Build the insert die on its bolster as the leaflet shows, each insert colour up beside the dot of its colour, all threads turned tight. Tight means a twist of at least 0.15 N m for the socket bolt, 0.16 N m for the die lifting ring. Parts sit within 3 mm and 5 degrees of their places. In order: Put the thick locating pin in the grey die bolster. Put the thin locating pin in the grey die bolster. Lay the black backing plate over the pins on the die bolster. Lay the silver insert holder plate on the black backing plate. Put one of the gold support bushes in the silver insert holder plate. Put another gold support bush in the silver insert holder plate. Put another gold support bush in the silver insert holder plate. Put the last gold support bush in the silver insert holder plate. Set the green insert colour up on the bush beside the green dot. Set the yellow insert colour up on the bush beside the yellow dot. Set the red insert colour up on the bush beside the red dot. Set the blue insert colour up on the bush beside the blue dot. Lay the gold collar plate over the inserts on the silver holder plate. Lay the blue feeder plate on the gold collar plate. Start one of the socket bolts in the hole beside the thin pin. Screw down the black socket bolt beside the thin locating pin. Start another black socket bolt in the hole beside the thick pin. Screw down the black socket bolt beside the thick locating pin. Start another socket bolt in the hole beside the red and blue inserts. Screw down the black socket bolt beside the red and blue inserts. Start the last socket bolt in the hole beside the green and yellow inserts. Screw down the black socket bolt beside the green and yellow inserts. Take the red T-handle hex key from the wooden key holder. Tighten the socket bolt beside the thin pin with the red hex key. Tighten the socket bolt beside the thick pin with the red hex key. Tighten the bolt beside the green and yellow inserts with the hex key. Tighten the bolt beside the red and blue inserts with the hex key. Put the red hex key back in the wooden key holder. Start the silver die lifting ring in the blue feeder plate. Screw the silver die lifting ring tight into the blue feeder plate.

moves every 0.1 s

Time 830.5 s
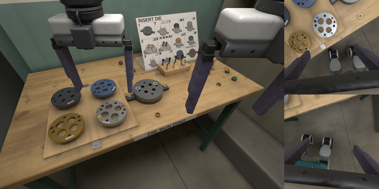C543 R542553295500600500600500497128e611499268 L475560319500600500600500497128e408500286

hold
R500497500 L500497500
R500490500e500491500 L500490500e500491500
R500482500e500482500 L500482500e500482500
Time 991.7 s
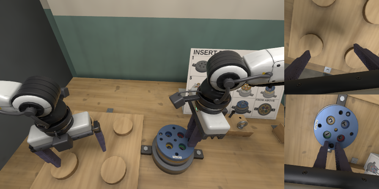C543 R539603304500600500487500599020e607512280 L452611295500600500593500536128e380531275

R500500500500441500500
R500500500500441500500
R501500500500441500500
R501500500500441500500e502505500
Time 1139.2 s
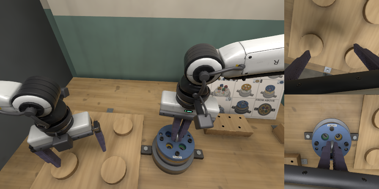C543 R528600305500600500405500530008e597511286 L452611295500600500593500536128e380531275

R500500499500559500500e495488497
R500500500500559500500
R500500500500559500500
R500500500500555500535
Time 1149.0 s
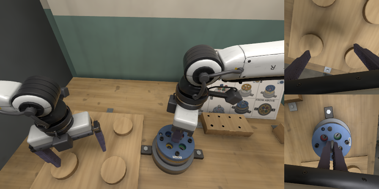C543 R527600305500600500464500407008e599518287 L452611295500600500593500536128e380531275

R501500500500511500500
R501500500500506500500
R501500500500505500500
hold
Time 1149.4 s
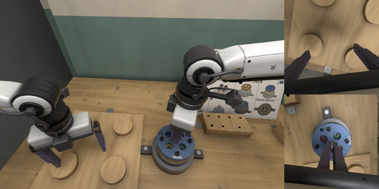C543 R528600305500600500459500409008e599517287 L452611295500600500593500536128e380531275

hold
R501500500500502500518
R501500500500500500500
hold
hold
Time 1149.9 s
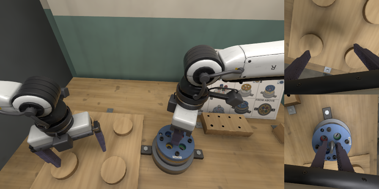C543 R528600305500600500460500408026e599517287 L452611295500600500593500536128e380531275

hold
hold
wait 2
R500491500
R500482500500500500540
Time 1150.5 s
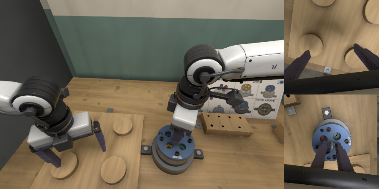C543 R528599305500600500459500409026e599517287 L452611295500600500593500536128e380531275

R500472500500500500540
R502467499500500500540
R510477496500500500540
R522493492500500500540
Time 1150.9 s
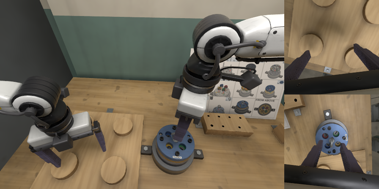C543 R530588304500600500459500409062e602512284 L452611295500600500593500536128e380531275

R538506487500500500540
R550514482499500500540e543512466
R558519479499500500540
R561522478500500499540
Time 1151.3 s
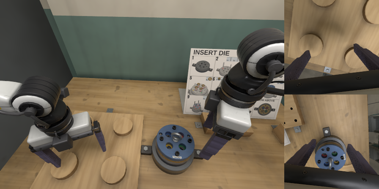C543 R550592297499600500459500409102e620518269 L452611295500600500593500536128e380531275

R562525477500500499526
R563527478
R563526478
R562523478
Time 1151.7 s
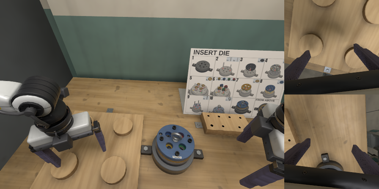C543 R577603288499600501459500409128e636532240 L452611295500600500593500536128e380531275

R558519479
R551515482
R537510488e497516464
R522506493
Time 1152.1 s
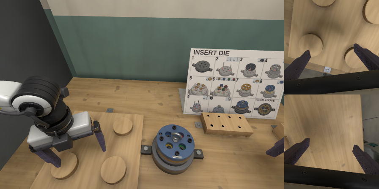C543 R598610280499600500459500409128e638542216 L452611295500600500593500536128e380531275

R510503498
hold
hold
hold
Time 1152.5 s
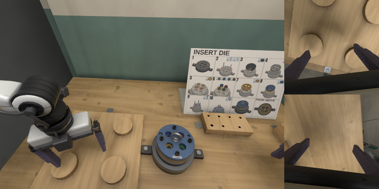C543 R601611279500600500459500409128e638543214 L452611295500600500593500536128e380531275

hold
hold
hold
hold
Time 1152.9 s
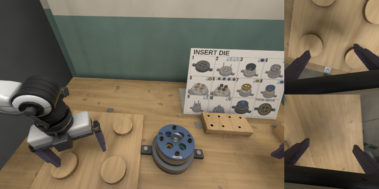C543 R601611280500600500459500409128e638543214 L452611295500600500593500536128e380531275

hold
hold
hold
hold
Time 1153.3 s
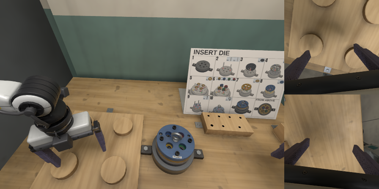C543 R601611280500600500459500409128e638543214 L452611295500600500593500536128e380531275

done
